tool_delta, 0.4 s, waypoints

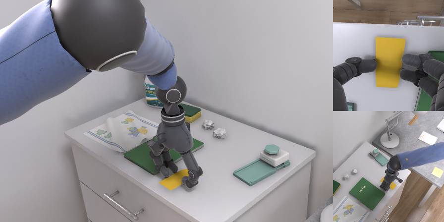R -24 640 888, -1 100 1, -65 -2 76, 41, tips 0 -32 159, 15 32 160, -15 32 160. Camera 658, -4 44 90, 100 9 0

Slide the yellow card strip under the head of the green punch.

R488490467500500502485t500504498i500497499m500497500
